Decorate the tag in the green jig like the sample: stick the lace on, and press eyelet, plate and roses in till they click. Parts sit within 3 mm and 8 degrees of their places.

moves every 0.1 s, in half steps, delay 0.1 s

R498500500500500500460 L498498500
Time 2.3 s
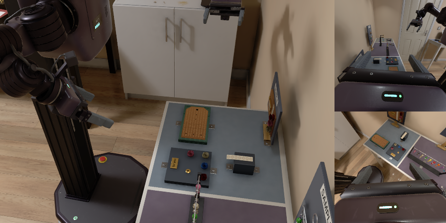C542 R457641410559573535553498415110e352616416 L546642524476507403403505524110e485626621

R508504503500502500460
R525512506500506500460
R545524510500510500500
R561534513500514500460
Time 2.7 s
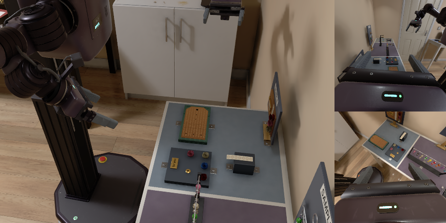C542 R461644410559573533550498413097e353616415 L546642524476507403403505524110e485626621

R573540514500516500460e540526450
R580544515500518500460e561548436
R584544517500520500473e565528436
R586546516500520500500e565492436
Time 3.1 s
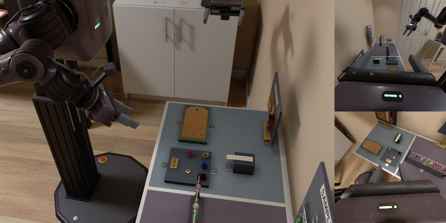C542 R479653414563574526539499408039e362622404 L546642524476507403403505524110e485626621

R584546517500520500500e569474436
R584546517500520500500e581468435
R584546517498518500500e597466437
R584546517498520500500
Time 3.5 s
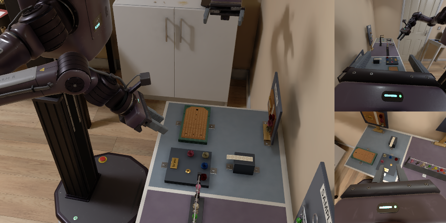C542 R498664417565574517525500403034e378618390 L546642524476507403403505524110e485626621

R586546516500520498500
R584548517500520498500
R584546517500520500500
R584546517500518500500
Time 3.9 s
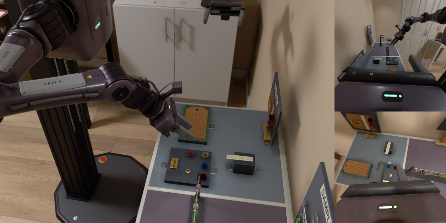C542 R517674421567574507510499401034e403609380 L546642524476507403403505524110e485626621

R586546516500518500500
R584546517500520500500
R580548517500518500500
R574552516500516498500
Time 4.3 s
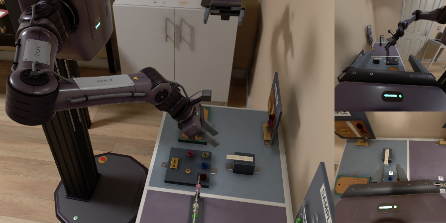C542 R536685425566575497496500400034e432604380 L546642524476507403403505524110e485626621

R559552511500514498500e589514534
R545550508500512500500
R531540505500508500500
R516530505
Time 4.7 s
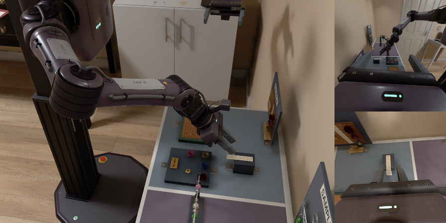C542 R549697427566575491486500401034e452607387 L546642524476507403403505524110e485626621

R508516501500502500500
R504508500
hold
hold
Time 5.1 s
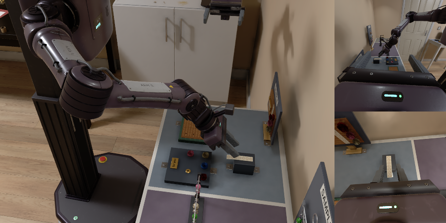C542 R551701428566575490485500401034e456610389 L546642524476507403403505524110e485626621

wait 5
R496498498
hold
R496498500
hold
hold
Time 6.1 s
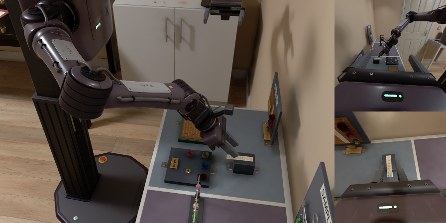C542 R551701428566575490485500401034e456610389 L546642524476507403403505524110e485626621

R498502500
R496524504500502498500
R497546510
R497542508
R498524502
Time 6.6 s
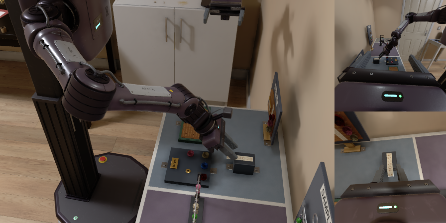C542 R551706429566574489484500401034e458612390 L546642524476507403403505524110e485626621

R498510498
hold
hold
R496498500500500500481
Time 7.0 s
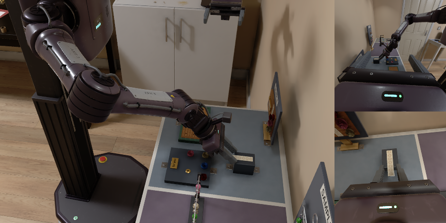C542 R551710429566574489484500401034e458614391 L546642524476507403403505524110e485626621

hold
hold
hold
hold
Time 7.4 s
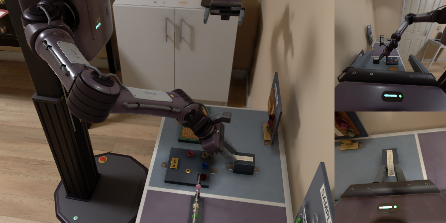C542 R551710429566574489484500401020e458614391 L546642524476507403403505524110e485626621

R498498500500500500496
hold
hold
R498482500
R496464502
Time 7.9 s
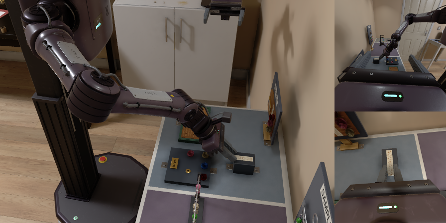C542 R551709429566574489484500401017e458614391 L546642524476507403403505524110e485626621

R489460513e500480500
R478464526
R470472543
R463482556
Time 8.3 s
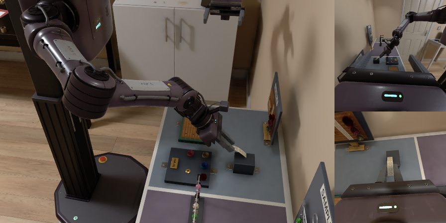C542 R547701435566574489484500401017e457610390 L546642524476507403403505524110e485626621

R456494566
R452504569
R452508569
R452512569
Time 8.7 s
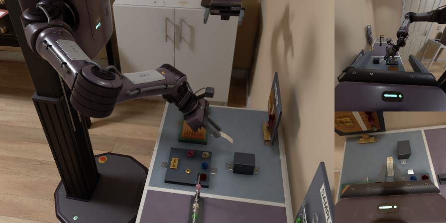C542 R538700448566574489484500401017e460612392 L546642524476507403403505524110e485626621

R450514571
R452514571
R456512564e535536537
R459510556e532534541
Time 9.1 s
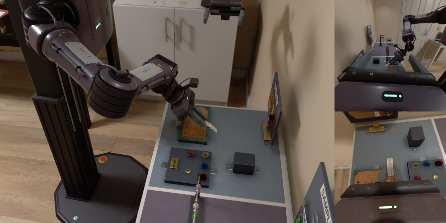C542 R528704464566574489484500401017e467618399 L546642524476507403403505524110e485626621

R468508543e523532534
R475508532
R482504522
R487502511
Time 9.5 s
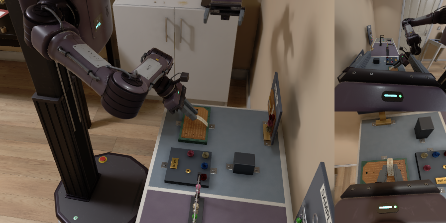C542 R521706473566574489484500401017e473627407 L546642524476507403403505524110e485626621

R492500505
hold
R498498500
hold
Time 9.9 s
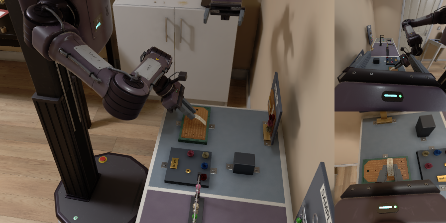C542 R521706474566574489484500401017e473628408 L546642524476507403403505524110e485626621

hold
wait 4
R498508498
R498516496
R498518496
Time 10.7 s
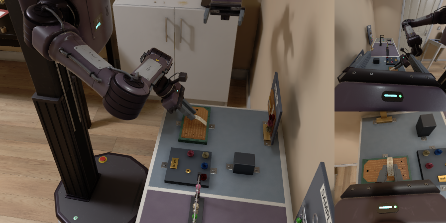C542 R521707474566574489484500401017e473628408 L546642524476507403403505524110e485626621

R496518498
R492518501
R488516501
R486514501
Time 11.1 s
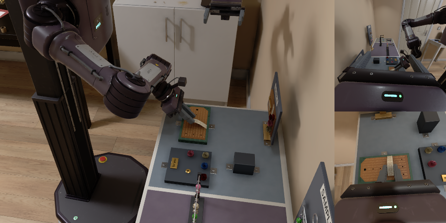C542 R520712474566574489484500401017e473628408 L546642524476507403403505524110e485626621

R486514501
R490514501
R492512499
R496510498
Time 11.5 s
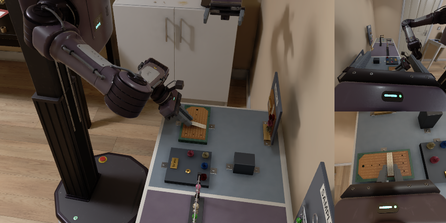C542 R518715474566574489484499401017e474628409 L546642524476507403403505524110e485626621

R496508500
R496504500
R496502498502500500510
R498500498500500500507
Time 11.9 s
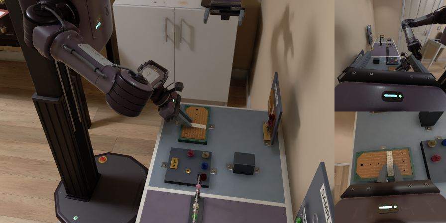C542 R518717474566574489484500401017e475628410 L546642524476507403403505524110e485626621

R498498500500500500500
hold
hold
hold
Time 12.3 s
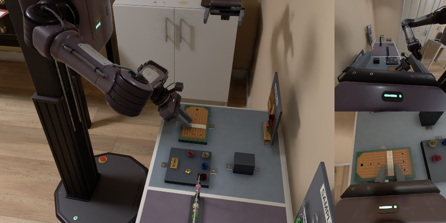C542 R518717475566574489484500401024e475628410 L546642524476507403403505524110e485626621

hold
hold
hold
R500490498
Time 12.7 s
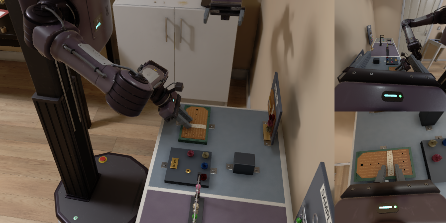C542 R518717475566574489484500401024e475628410 L546642524476507403403505524110e485626621

R506480497500500500475
R530482493
R551490489
R557496489
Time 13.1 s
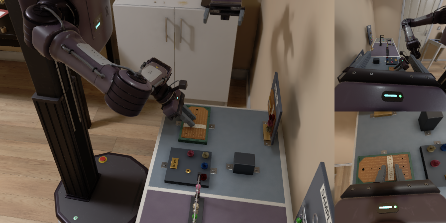C542 R523714474566575489484500401017e474627409 L546642524476507403403505524110e485626621

R547504492
R530508493
R514512497 L494498499
R504512498
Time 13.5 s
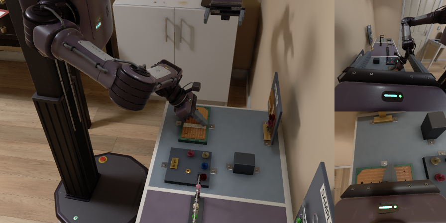C542 R532716472566575489484500401000e476624410 L546642524476507403403505524110e485626621

R494510499
R478506502
R464504505
R456504506
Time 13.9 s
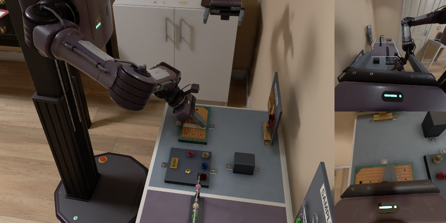C542 R530717473566574489484500401000e477624411 L546642525476507403403505524110e485626621

R450504506
R450504504
R452504504
R452504506
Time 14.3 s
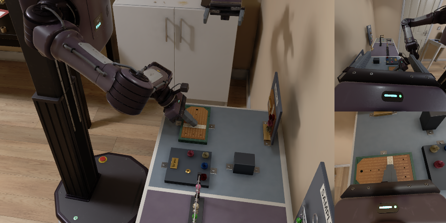C542 R522717474567574489484500401000e475626410 L546642525476507403403505524110e485626621

R454504506
R468504503
hold
hold
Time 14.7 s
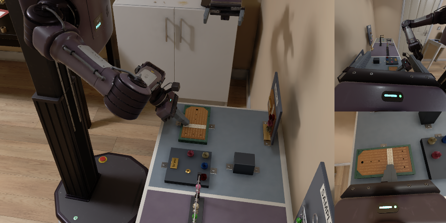C542 R515717475567574489484500401000e473629409 L546642525476507403403505524110e485626621

hold
R494490497
R493476495500500502528
R498468480
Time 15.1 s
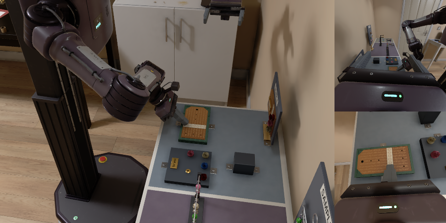C542 R515716475566574489484500401000e473630408 L546642525476507403403505524110e485626621

R498472460
R499478438
R499486420
R500492408500500502500e459418449
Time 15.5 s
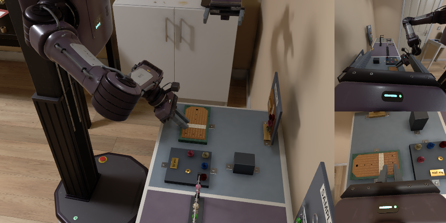C542 R515710464566574489484500401023e468623401 L546642525476507403403505524110e485626621

R499498402e432446438
R499500400e406476436
R499500402e393500443
R500500408e398508455
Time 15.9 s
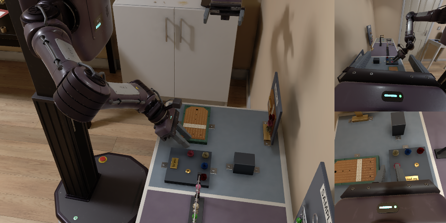C542 R515710443565575489484500401028e454610388 L546642524476507403403505524110e485626621

R499504418500500502500e411512468
R500504434e432514482
R500504452e455512492
R499504470e473506494
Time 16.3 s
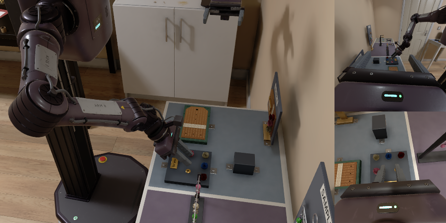C542 R515711426564576489484500401028e433613380 L546642524476507403403505524110e485626621

R498504480e486502495
R497502490e494504499
Re496508500
R498498500
